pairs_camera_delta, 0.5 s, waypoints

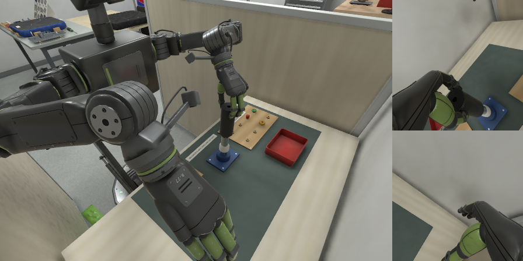R 8 156 323, 3 73 68, 77 42 -48, 96, tips 15 -12 123, 21 106 124, 4 106 125, -13 107 122, -28 104 102. L 107 -68 643, 4 74 67, -51 -56 65, 42, tips 16 -17 124, 24 -74 125, 7 -76 125, -10 -42 56, -22 -42 51. Base. Camera 645, -3 -73 -68

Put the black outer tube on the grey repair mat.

R: position x=+0 y=+1 z=+0 | L: position x=+10 y=-71 z=-51 rotation rx=-0.1 ry=+0.2 rz=-0.1 grip=-14 thumb thumb_x=+1 thumb_y=-21 thumb_z=-5 index index_x=-1 index_y=+11 index_z=-3 middle middle_x=-1 middle_y=+10 middle_z=-3 ring ring_x=-1 ring_y=+0 ring_z=+1 little little_x=+1 little_y=+1 little_z=+1 | base forward=+0 left=+0 turn_left=+0.0
